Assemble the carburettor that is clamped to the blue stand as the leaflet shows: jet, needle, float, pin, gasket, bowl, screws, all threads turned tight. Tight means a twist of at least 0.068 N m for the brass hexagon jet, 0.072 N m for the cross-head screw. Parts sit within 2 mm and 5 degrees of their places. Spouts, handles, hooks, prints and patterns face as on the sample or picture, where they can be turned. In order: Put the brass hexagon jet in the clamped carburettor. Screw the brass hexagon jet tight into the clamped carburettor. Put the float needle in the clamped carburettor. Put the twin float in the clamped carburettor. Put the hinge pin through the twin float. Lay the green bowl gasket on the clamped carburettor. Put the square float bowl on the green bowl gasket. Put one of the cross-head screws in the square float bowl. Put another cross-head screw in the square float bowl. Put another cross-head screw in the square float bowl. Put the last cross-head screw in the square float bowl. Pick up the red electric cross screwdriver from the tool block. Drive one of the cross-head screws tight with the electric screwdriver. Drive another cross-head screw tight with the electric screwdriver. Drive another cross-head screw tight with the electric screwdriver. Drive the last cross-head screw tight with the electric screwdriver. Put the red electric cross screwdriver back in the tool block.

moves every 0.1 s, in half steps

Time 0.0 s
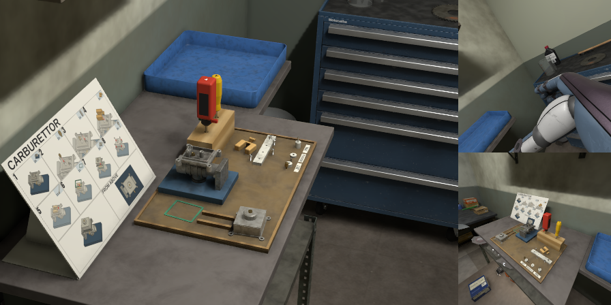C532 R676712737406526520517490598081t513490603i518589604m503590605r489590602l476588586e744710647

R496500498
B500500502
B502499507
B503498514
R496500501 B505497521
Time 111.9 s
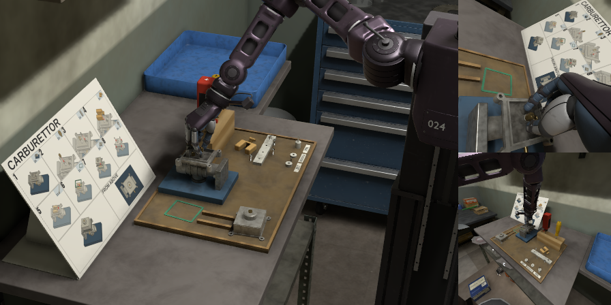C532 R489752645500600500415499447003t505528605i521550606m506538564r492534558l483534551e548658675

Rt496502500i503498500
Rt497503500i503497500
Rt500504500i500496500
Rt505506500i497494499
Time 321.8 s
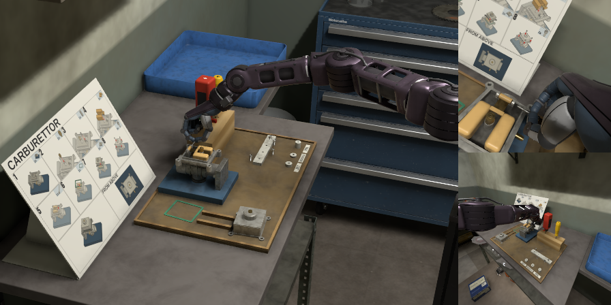C532 R484756658491595471405500532000t515533590i516544592m506537557r492535550l482534546e574699647

R504498495
R502498493
R502496493
R501496494
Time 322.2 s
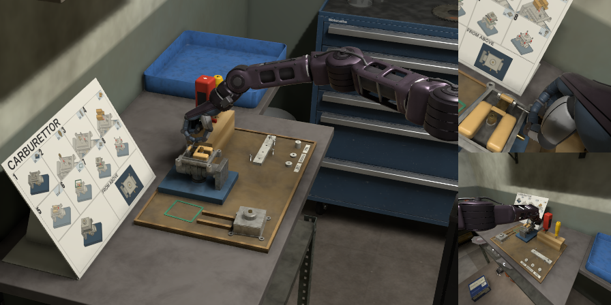C532 R484756658491595471405500532000t515533590i516544592m506537557r492535550l482534546e574699647

hold
R501498494
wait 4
R501498494
hold
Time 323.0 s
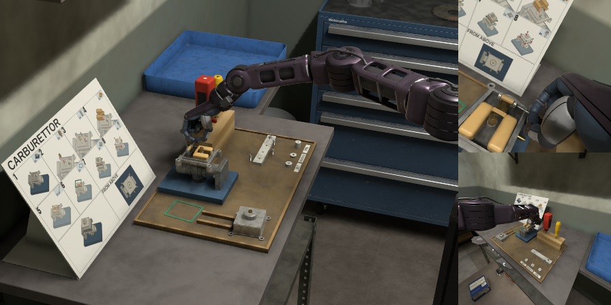C532 R484756657491595471405500532000t515533590i516544592m506537557r492535550l482534546e574699647

R500498493
R500500493
R501500492
hold
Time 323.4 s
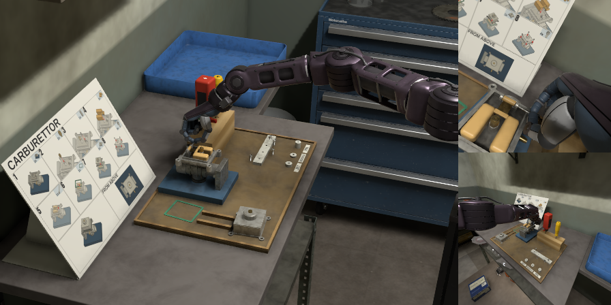C532 R484756657491595471405500532000t515533590i516544592m506537557r492535550l482534546e574699647

hold
hold
R501498494
R500498493
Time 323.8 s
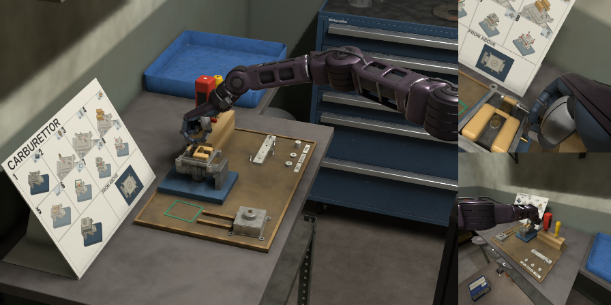C532 R484756656491595471405500532000t515533590i516544592m506537557r492535550l482534546e574698647

R500496490
R500496490
R500498490
R500498490
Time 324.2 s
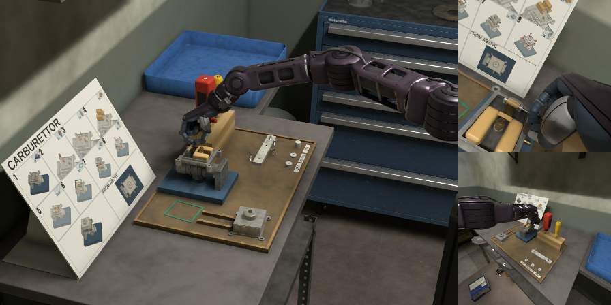C532 R483756655491595471405500532000t515533590i516544592m506537557r492535550l482534546e574698647

R500498490
R500498490
R500498490
R500498490
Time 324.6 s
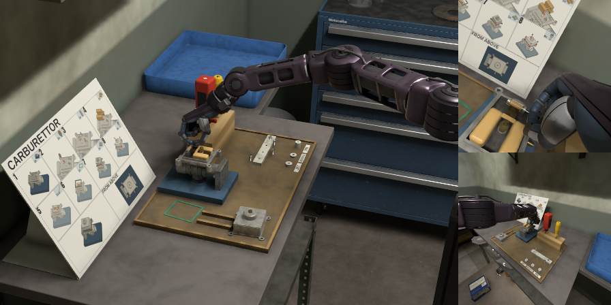C532 R483756654491595471405500532000t515533590i516544592m506537557r492535550l482534546e573698646

R500498490
R500500490
hold
R500500493
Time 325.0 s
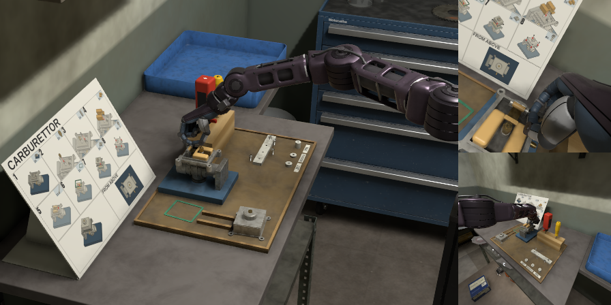C532 R483756653491595471405500532000t515533590i516544592m506537557r492535550l482534546e573697646

R502498496
hold
hold
hold
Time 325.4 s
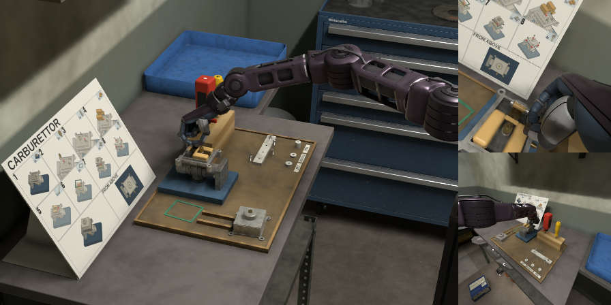C532 R483756653491595471405500532000t515533590i516544592m506537557r492535550l482534546e573697646

hold
hold
Rt500501499i500499500
Rt500501500i500499500
Rt500498500i500502500
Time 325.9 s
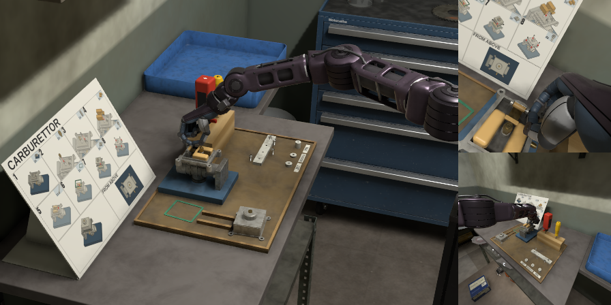C532 R483756653491595471405500532000t515533590i516544592m506537557r492535550l482534546e573697646

Rt500496500i500504500
Rt500494500i499505500
hold
hold
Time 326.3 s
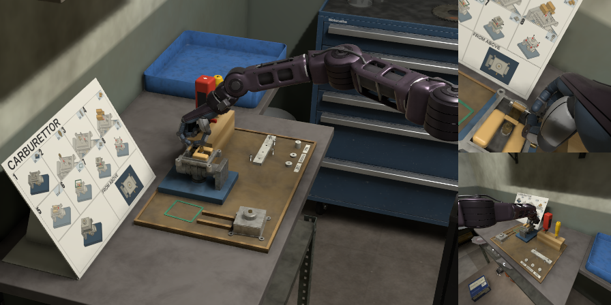C532 R483755653491595471405500532001t515529590i515548592m506537557r492535550l482534546e573697646

Rt500497501
hold
hold
hold
R502494496t499498501
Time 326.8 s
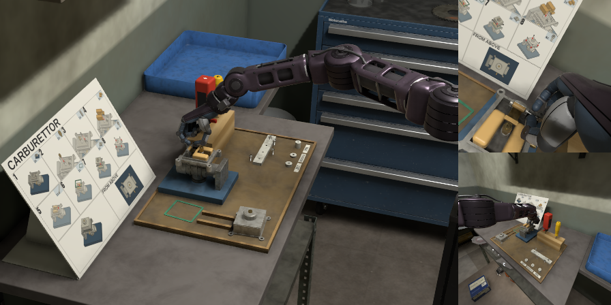C532 R483755653491595471405500532003t516527590i515549592m506537557r492535550l482534546e573697646

R500490497502500499500
R502488499i500501500
R501492502502498496500t500502500i500502500m500500502r500499502l500500501
R504496505504496495500r500498503
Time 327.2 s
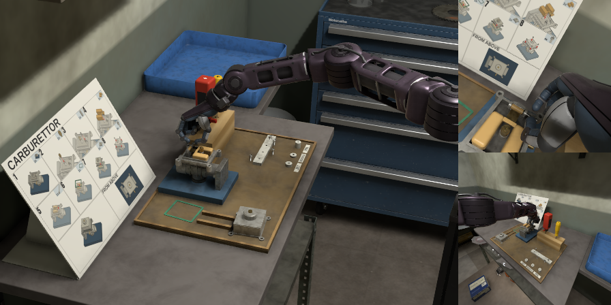C532 R483754653491595471405501532005t515526591i515549592m506537557r492535551l482534546e573696646

R501498504502494493500m500499504r500499504l500500501
R502498506502494493500m500499504r500499502l500500501
R501498504502494493500r500500502l500500501
R502500506504496492500l500499503
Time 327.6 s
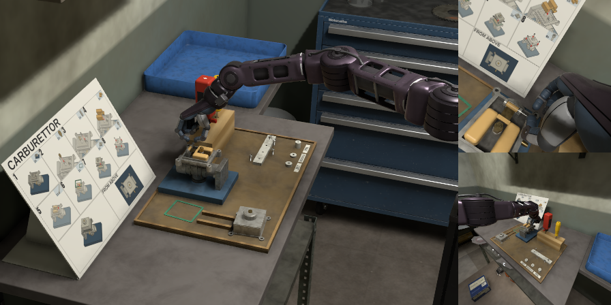C532 R483754655498596473404505528003t515528591i515551592m506536562r492533554l482534547e570697644

R502500506504496492500
R502500506504496492500
R501500504502494493500
R502502503502496493500
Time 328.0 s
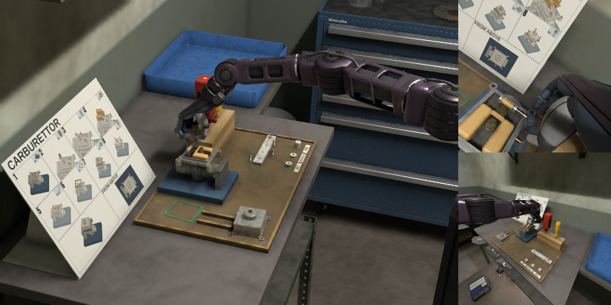C532 R483754657503597475404510525003t515528591i515551592m506536562r492534555l482533550e566698641

R503504500502496496500
R504508499
R503512498502500499500
R503510498
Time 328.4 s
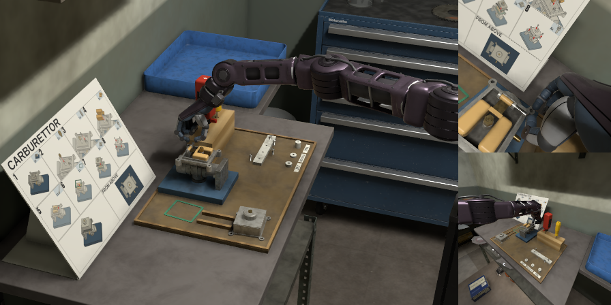C532 R483756658506597475403512523003t515528591i515551592m506536562r492534555l482533550e564700639

hold
hold
Rt499505500i500495500
hold
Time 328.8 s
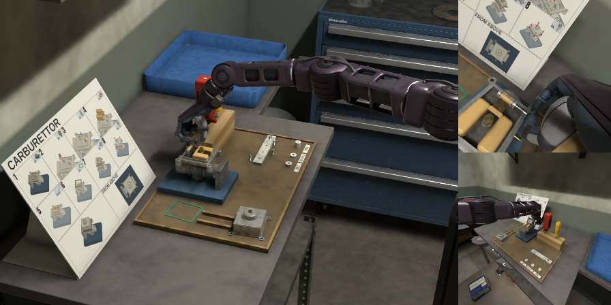C532 R483757658506597476404512524000t515530591i515549592m506536562r492534555l482533550e564700638

Rt500504500i501494500
Rt500504500i501494499
hold
Rt500504499
Rt500501499i500498499
